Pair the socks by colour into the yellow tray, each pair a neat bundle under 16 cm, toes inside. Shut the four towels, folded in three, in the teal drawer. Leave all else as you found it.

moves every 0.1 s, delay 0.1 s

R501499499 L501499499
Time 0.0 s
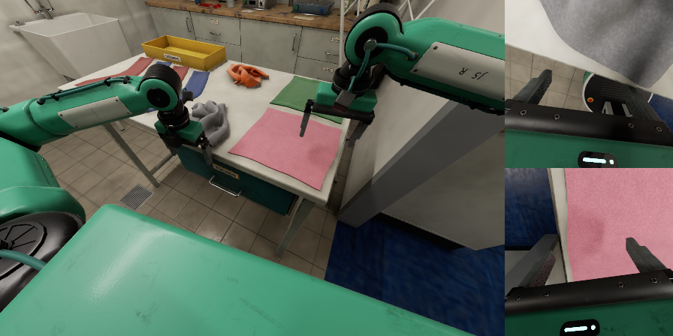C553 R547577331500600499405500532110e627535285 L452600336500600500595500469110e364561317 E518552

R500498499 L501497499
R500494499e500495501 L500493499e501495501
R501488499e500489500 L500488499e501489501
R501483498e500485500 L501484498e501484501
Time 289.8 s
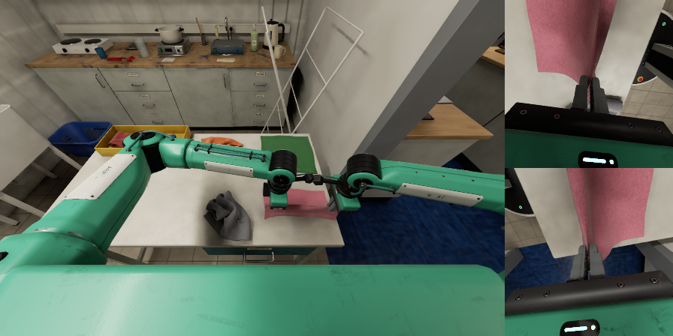C552 R569642313499600500503500600005e652569275 L518642317500600500496500400006e427585330 E500552

R499498499
hold
hold
hold
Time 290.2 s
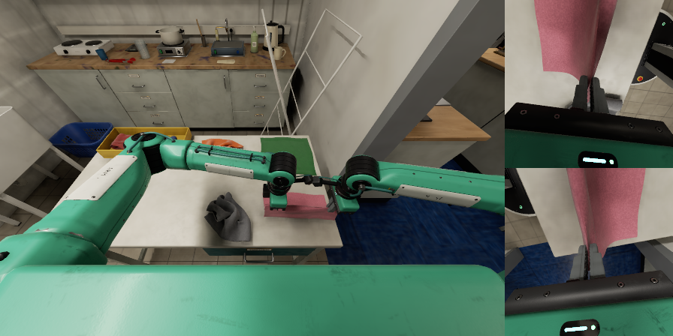C552 R569643312499600500503500600005e652569275 L518643317500600500496500400006e427586330 E500552

hold
hold
hold
hold
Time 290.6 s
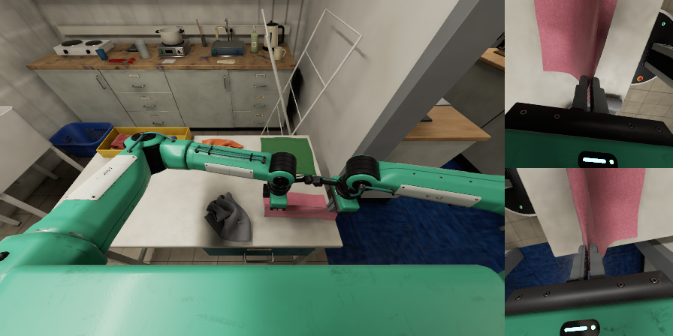C552 R569643312499600500503500600005e652569275 L518643317500600500496500400006e427586330 E500552

hold
hold
hold
hold
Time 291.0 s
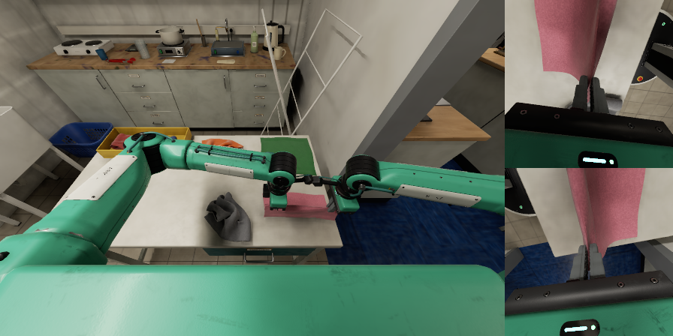C552 R569643312499600500503500600005e652569275 L518643317500600500496500400006e427586330 E500552

hold
hold
hold
R499500500504500499500 L499500500503500500500
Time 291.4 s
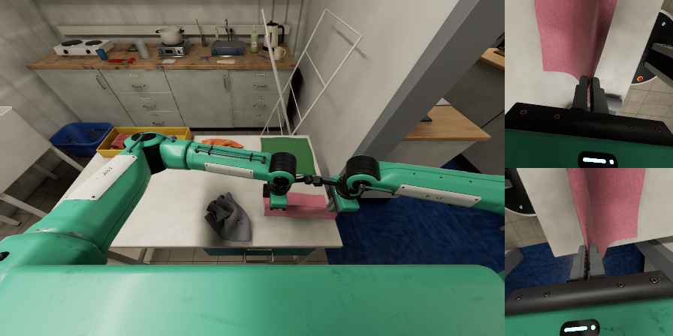C552 R569643312499600500503500600005e652569275 L518643317500600500496500400006e427586330 E500552

R499501502508500499500 L499500502507499499500
R500502503511499499500 L498501503511498499500
R500503504514498499500 L498502503514498500500
R499503502515499500500 L499503501514498500500
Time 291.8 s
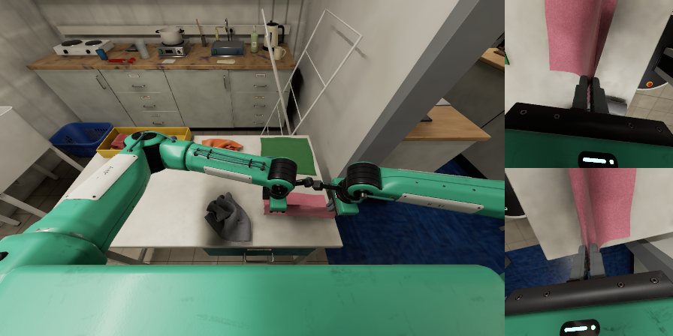C552 R569644314500599516501484599005e653570272 L518644319500599516498516401006e428585330 E500552

R500504500513499500500 L499504499513498500500
R499506495510499499500 L499506495510499500500
R499507491507500499500 L499507491506500500500
R499507490505500500500 L498508490505500500500
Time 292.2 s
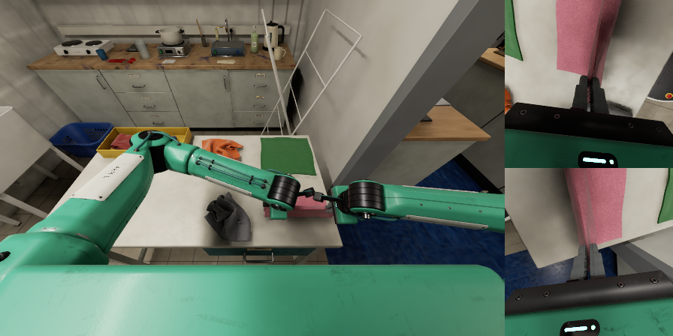C552 R569647313501595531500469595005e654572268 L518647317500595530500530405006e431586330 E500552

R499507490504500500500 L499508489504500500500
R499508489 L499509489502500500500
R499509489501500500500 L499509489
R499509490 L499509489
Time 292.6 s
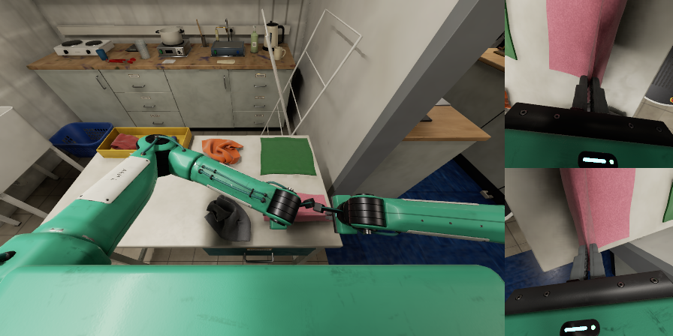C552 R569651308500594534500466594005e654574266 L518651313500594534500534406006e433589329 E500552

R500509490 L499509489
R500509490 L499509489
R499510489 L499509489
R499509489 L499509489
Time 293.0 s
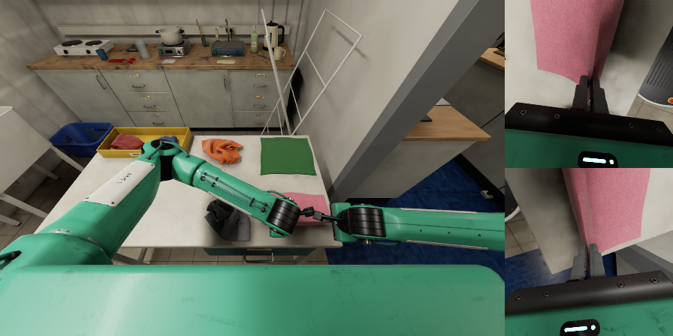C552 R569656304500594534500466594005e654576265 L518655308500594534500534406006e435593328 E500552

R499509489 L499509490
R499509490 L499509490
R499509489 L499509489
R500508489 L499509489
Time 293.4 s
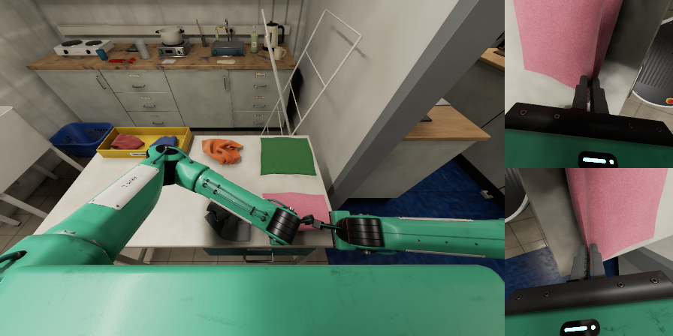C552 R569660300501594534500466594005e654579264 L518660304500594534500534406006e436596327 E500552

R499508489 L499508490e505503499
R499507491 L499507491e504503499
R500505493 L499504493
L499502496
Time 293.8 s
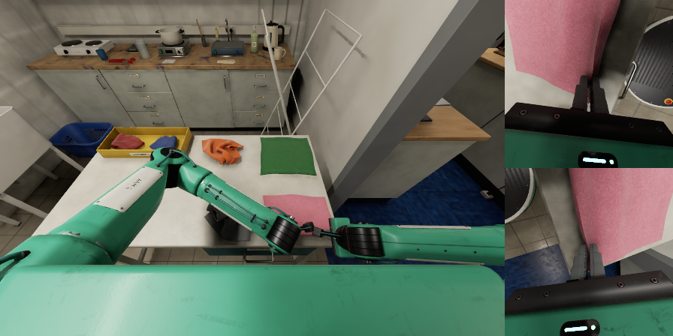C552 R569663296500594534500466594005e654580262 L518663301500594534500534406006e438598326 E500552

hold
R499500499
hold
R499500499500500500515 L499500499500500500515
R499499499499500500500
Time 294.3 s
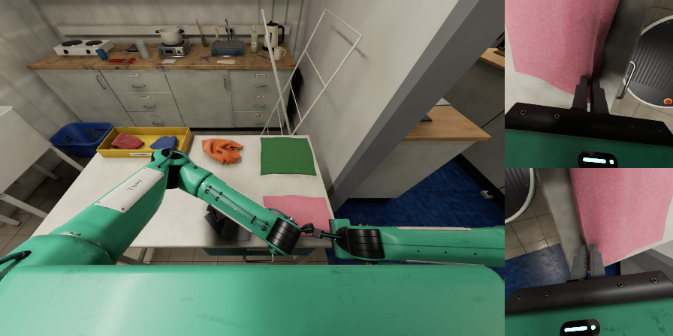C552 R569663296500594535500465594005e654580262 L518663300500594534500534406007e438598326 E500552

R499499498498500500500 L498499499499500500500
R499499498497500500500 L499498499498500500500
R499498498496500500500 L499498498497500500500
R499496497494500500500 L499496497494500500500
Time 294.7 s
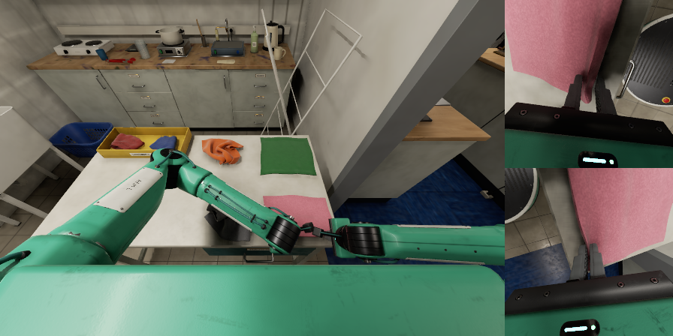C552 R569663296500595530500470595019e654579263 L518663300500595531500531405021e437598326 E500552

R499493496491500500500 L499493496492500500500
R499490496489500500500 L499490496490500500500
R500488497489500500500e500489507 L499488497488500500500
R500483502489500500500 L499483501489500500500
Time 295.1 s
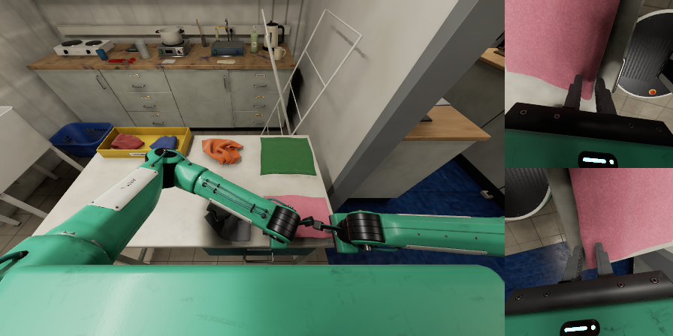C552 R569659294500599515500485599020e654576265 L518659299500599516500516401021e434597326 E500552

R499479507490500500500 L499479507490500499500
R498478511491500500500 L499478511491500500500
R498479515492500500500 L499479516492500500500
R499484528495500499500 L499484528495499500500
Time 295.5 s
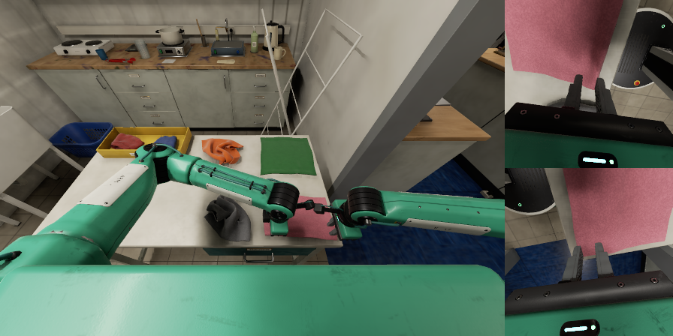C552 R569650299499600501500499600020e654572269 L518650304500600502500502400021e429593328 E500552

R499489541 L499490540
R499492547 L499492546e493484505
R499493548 L499493548
R499493547e488497524 L499493548
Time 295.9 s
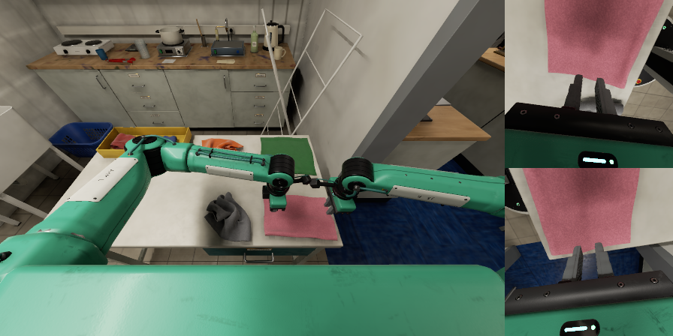C552 R569646319500600499500501600020e649571279 L518646324500600500501500400021e426587329 E500552

R499493547e488495524 L499493547
R499492548 L499492547
R499492546 L499493546
R499494536 L500494537
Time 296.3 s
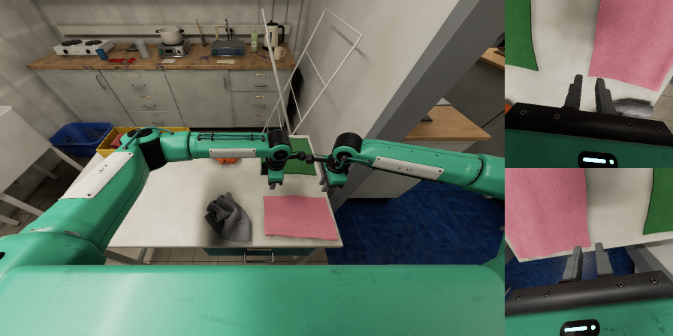C552 R569643341500600499500501600020e643570289 L518643345499600500501500400021e427583331 E500552

R499495526 L500495526
R499497512 L499497512
R499498502 L499498502
hold
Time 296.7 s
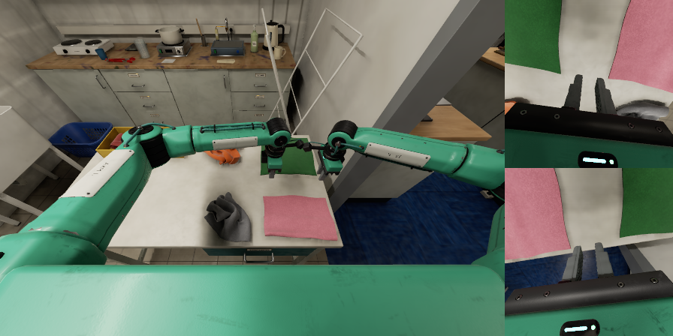C552 R569643348500600500500500600020e641570292 L518642352500600500501500400021e428581331 E500552

hold
R499501509500500500526 L499501508500501499526
R499503519 L499503519
R498504530500501500500 L500505531e511498501
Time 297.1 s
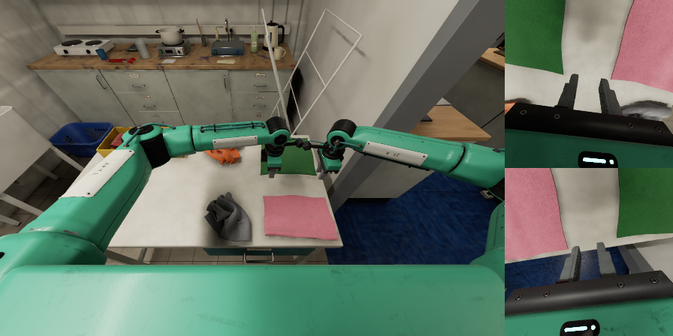C552 R569643353500600500500500600046e639571295 L518643357500600500500500400047e429582331 E500552

R499505538 L500506539500501500500e517496502
R499506541500501500500 L500506542e519498501
R499505541 L500506541e522500500
R499505542501501500500 L500505541501501499500e526500500
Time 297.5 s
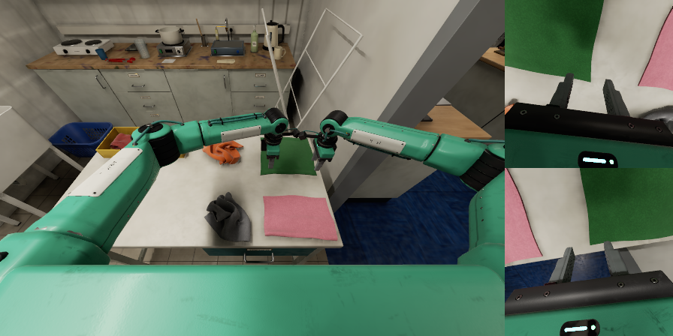C552 R569646370500600499501501600046e631572304 L518646375500600499499499400047e437580331 E500552

R498505540 L500506540e529499499
R498509531 L500510531501501500500
R499513521 L499513521501501500500
R500516511 L500517511
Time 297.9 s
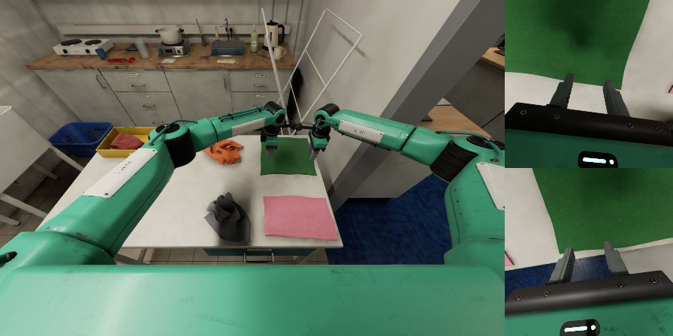C552 R569651385500600499502501600046e622575311 L518651389500600499497499400047e448581330 E500552

R499517504501501500500 L499518504
R498515501 L499515501
R499511500 L499511500
hold
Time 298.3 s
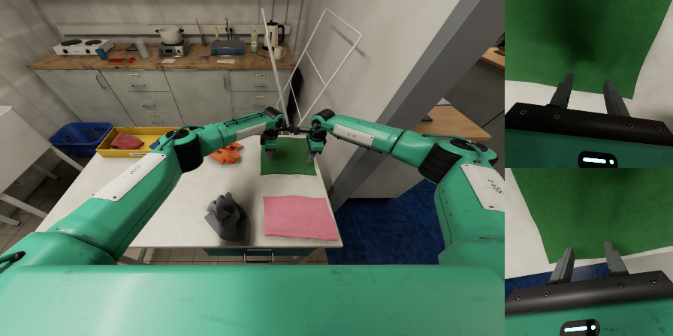C552 R569658387500600500503500600046e619579312 L518658391500600500497500400047e451585329 E500552

R499500499
hold
L499499498
hold
hold
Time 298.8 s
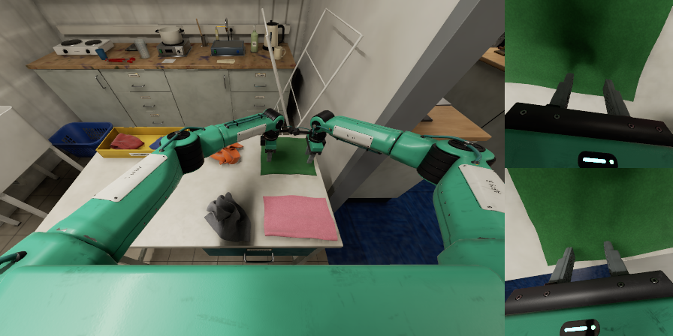C552 R569659387500600500503500600046e619579312 L518659391500600500497500400047e451585329 E500552

R500503500 L498503499
R500508500 L498508500
R499510500 L498510500500499500500
R499509500501499499500 L498508499
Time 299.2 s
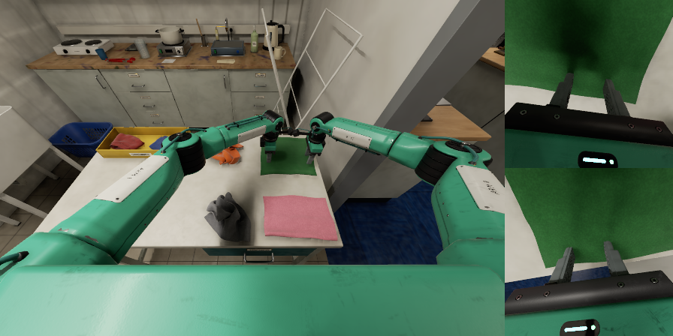C552 R569662387500600500503500600046e618580312 L518662392500600500497500400047e453586328 E500552

R499504500 L498504499
hold
L498499498
hold
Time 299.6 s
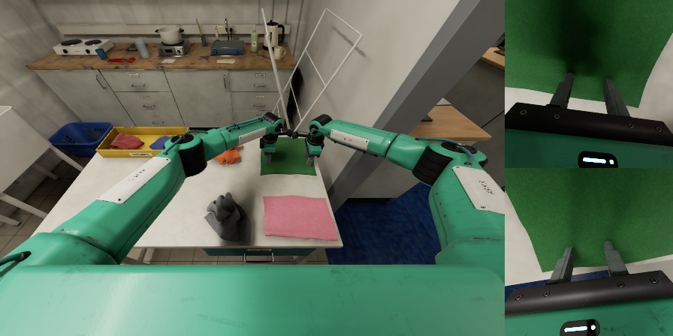C552 R569663387500600501502499600046e618581312 L518663392500600500498500400047e453587328 E500552

R500499499
R500500499 L499500499
R499502499 L499501499
R499502499 L499502498
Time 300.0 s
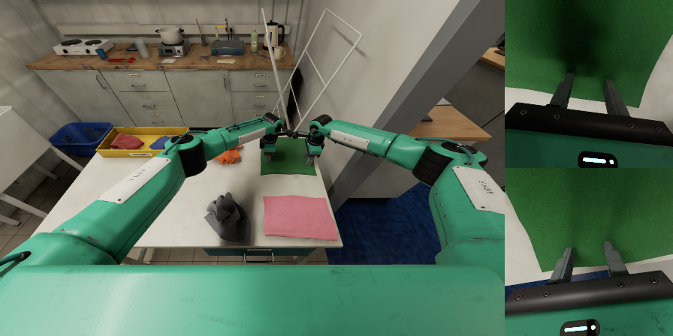C552 R569664387500600501502499600046e618581312 L518664392500600500498500400047e453588328 E500552

R499502499 L499502498
R499502498 L499502498
R499502498 L499502498
R499502499
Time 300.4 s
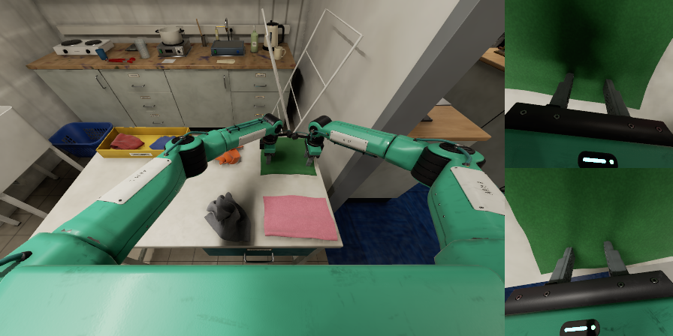C552 R569665388500600501502499600046e617582313 L518665392500600500498500400047e454588328 E500552

R499502499 L499502498
hold
hold
R499502499500500500490 L499502498499500500490
R499502499500500500490 L499502498499500500490
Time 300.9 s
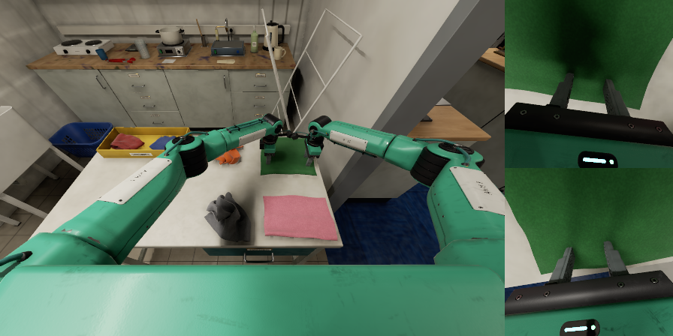C552 R569665388500600500502500600036e617582313 L518665392500600500498500400042e454588328 E500552

R499502499500500500490 L499502498500500500490
R499502499500500500490 L499503499500500500490
R500503498500500500490 L499502499500500500490
R500503498500500500490 L499502498500500500490
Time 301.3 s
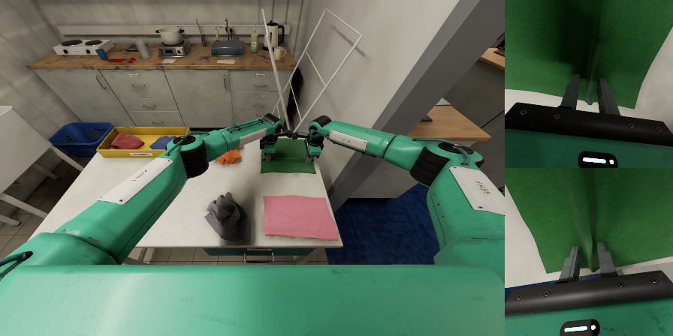C552 R569665388500600500502500600017e617582313 L518665392500600500498500400024e455588328 E500552

R500502499500500500492 L499502498500500500490
R500502499500500500492 L499502498500500500491
R500502499500500500495 L499503499500500500492
R500503499500500499495
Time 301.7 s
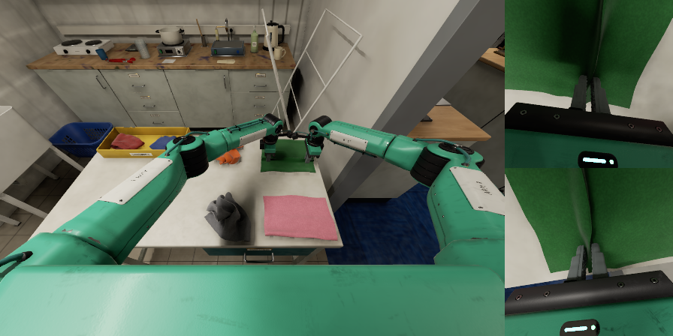C552 R569665388500600501502499600007e617582313 L518665392500600500498500400007e455588328 E500552

L498502499
R499503498
hold
R500502499
hold
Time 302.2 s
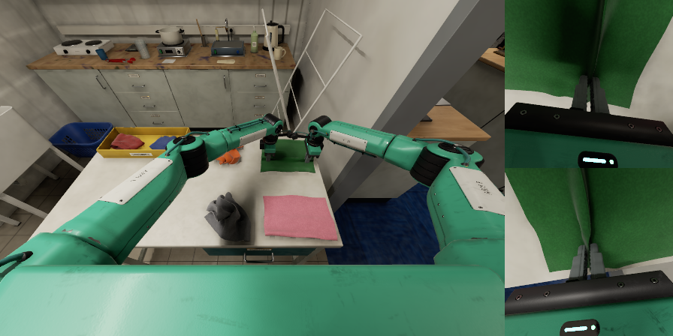C552 R569665388500600500502500600006e617582313 L518665392500600500498500400007e455588328 E500552

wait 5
L499503499
R500503498
hold
L498502499
hold
hold
R500502499
L499503499
hold
hold
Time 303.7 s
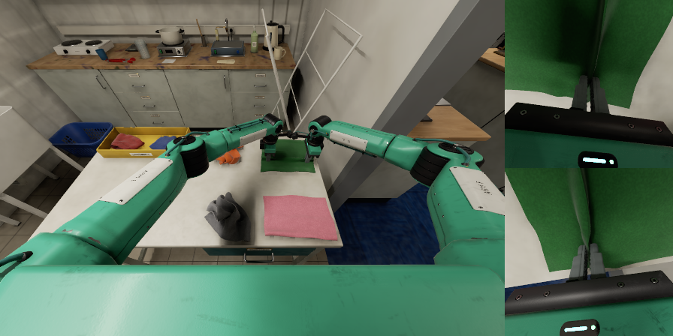C552 R569665388500600501502499600006e617582313 L518665392500600500498500400006e455588328 E500552

L498502499
hold
R499503499
hold
R500502498 L499503499
hold
R500503499
hold
L498502499
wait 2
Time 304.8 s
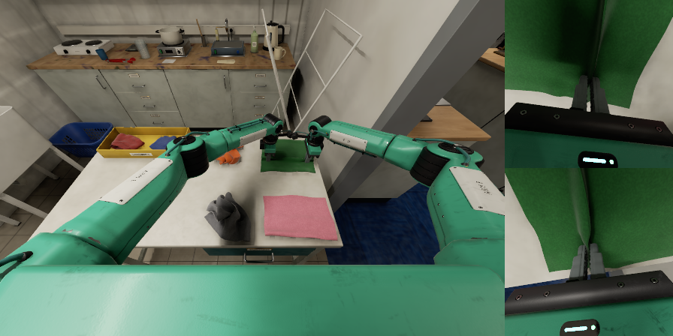C552 R569665388500600500502500600006e617582313 L518665392500600500498500400007e455588328 E500552

hold
L498503499
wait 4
L498502499
hold
hold
L498503499
R500502499
hold
hold
L498502499
hold
R500503498
hold
hold
L498503499
hold
hold
R500498499 L498498498
R500493498 L498493498
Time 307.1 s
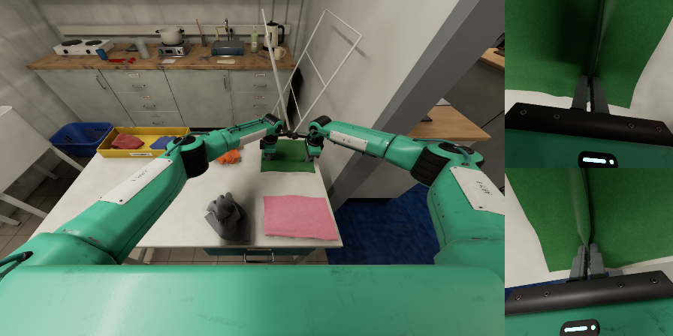C552 R569664388500600501502499600006e617581313 L518664392500600500498500400006e454588328 E500552

R499487497499499500500 L498487498500499499500
R499481497500498500490 L498481496
R499479496 L498479494500499500500
R499479495 L499480494
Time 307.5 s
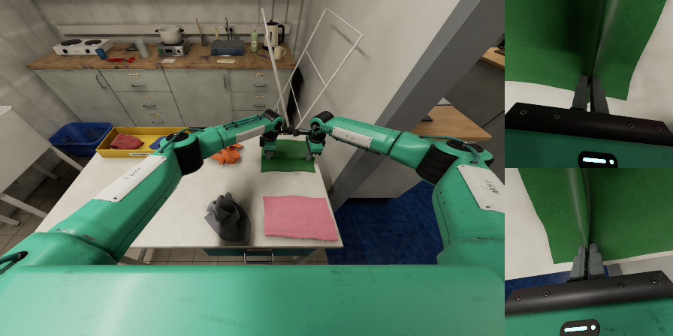C552 R569658386500600500500500600005e620578312 L518658391501600500499500400006e450585329 E500552

R500480494502500500500 L499481493502499500500
R500482492503500500500 L498482491503500500500
R499483489503499500500 L498482489504500500500
R499482489504500500500 L498482489504500500500
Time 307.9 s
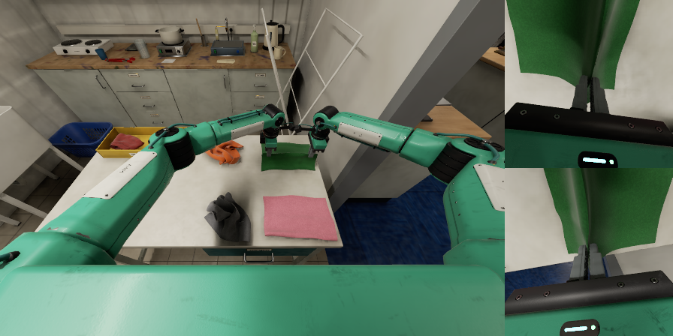C552 R569650383500600504500496600005e625575309 L518650387501600505500505400006e443582330 E500552

R499484488504500500500 L498485488504500500500e489492503
R500487487504500500500 L499487487504500500500
R500491485505500500500 L499492485504500500500
R499495483506500500500 L499495483505500500500
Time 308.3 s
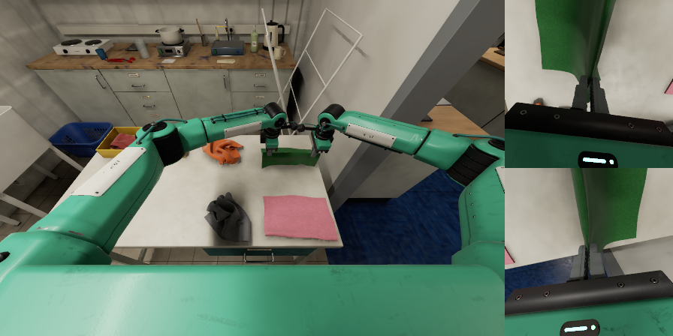C552 R569644378500599511500489599005e631572304 L518644382501599511500511401006e436580331 E500552

R499497481506500500500 L498497481505500500500
R499497481505500500500 L498497481505500500500
R499497485504500500500 L498498485505500500500
R499498489503500500500 L499498489503500501500
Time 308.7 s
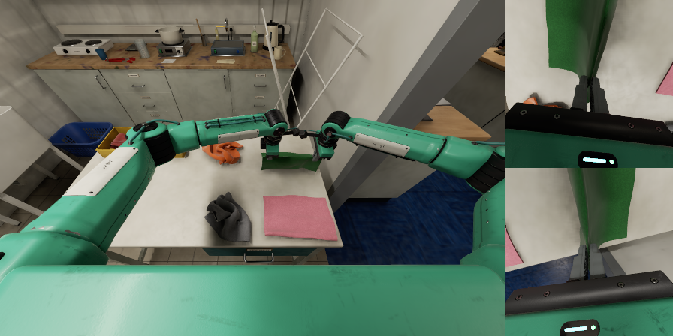C552 R569643371500598519500481598005e636572298 L518643375501598520500520402006e431580332 E500552

L499499494
R500499498 L499499498500500500500
hold
hold
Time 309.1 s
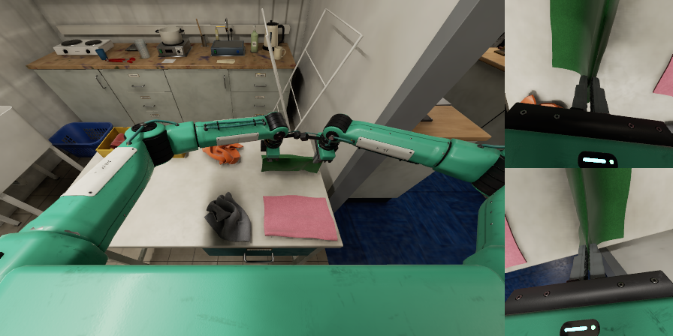C552 R569643369500598520500480598005e637572297 L518643373500598520500520402006e431580331 E500552

hold
hold
hold
R500499498
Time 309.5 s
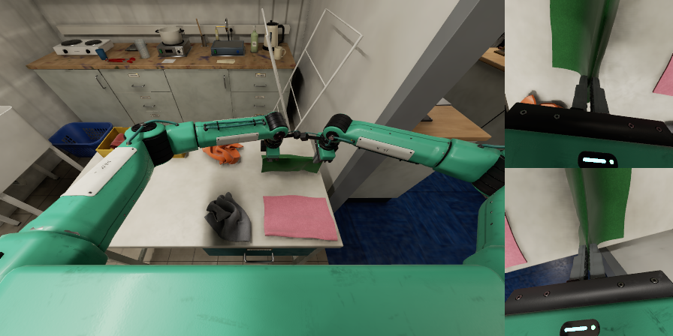C552 R569643369500598520500480598005e637572297 L518643373500598520500520402006e431580331 E500552

hold
hold
hold
hold
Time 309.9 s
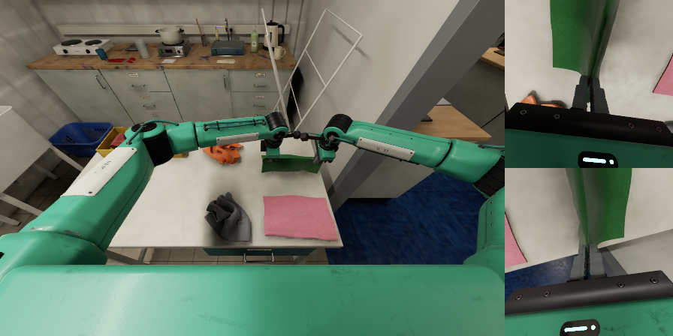C552 R569643369500598520500480598005e637572297 L518643373500598520500520402006e431580331 E500552

hold
hold
hold
hold
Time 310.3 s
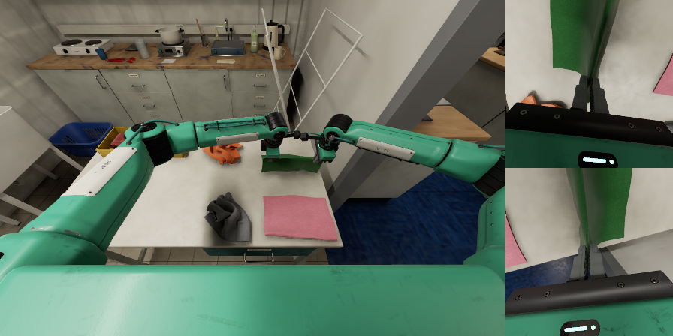C552 R569643369500598520500480598005e637572297 L518643373500598520500520402006e431580331 E500552

hold
hold
hold
hold
hold
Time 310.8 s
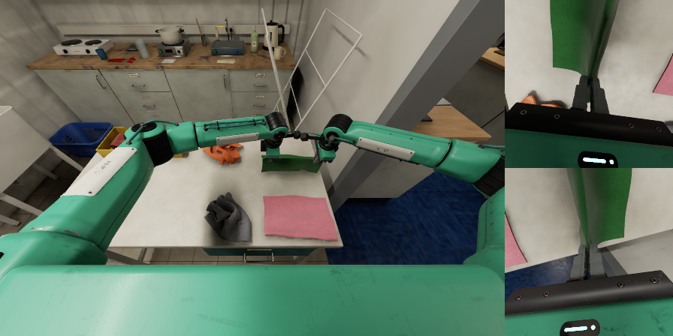C552 R569643369500598520500480598005e637572297 L518643373500598520500520402006e431580331 E500552

hold
R499500497502500500500 L499500496502500500500
R499501494504500500500 L499501493503500500500
R499502491505499499500 L499502491505500500500
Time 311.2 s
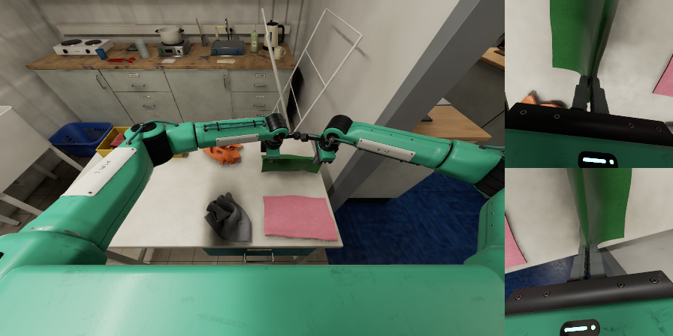C552 R569644368500597522500478597005e638572296 L518644372501597522500522403006e430580331 E500552

R499503490506499499500 L499503489506500500500
R499504489507500500500 L499504488506500500500
R499504488506500500500 L500505487505499500500
R499505488504500500500 L500506488504499500500e501501500
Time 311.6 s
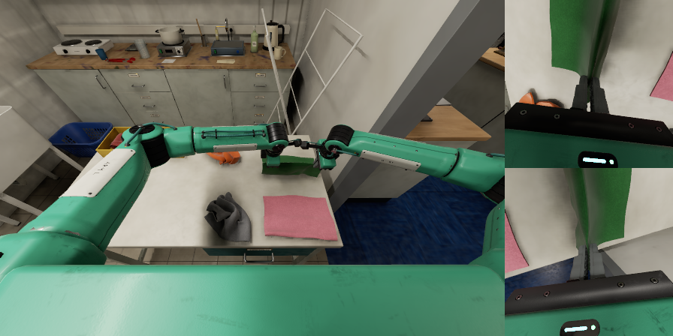C552 R569646364500595531499469595005e641573292 L518646368500595531501531405006e428581331 E500552

R499506488503500500500 L499507489503500501500
R499507489 L499507489
R499507489502500500500 L499507488501500500500
R499508489e502500497 L499508488
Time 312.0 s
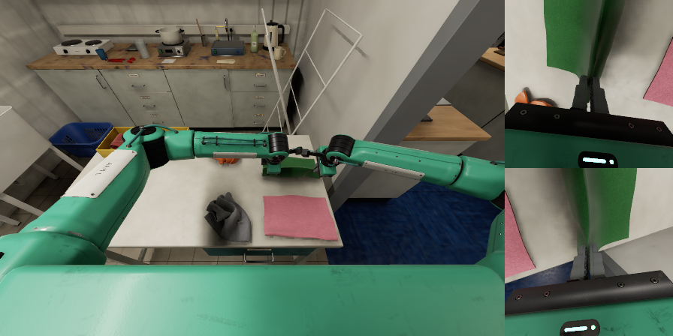C552 R569649359500594534499466594005e643575289 L518649363500594534500534406006e428582331 E500552

R499508489501500500500 L499508488501500500500
R499508489 L499508489
R499509489 L499509489
R500508489 L499509489
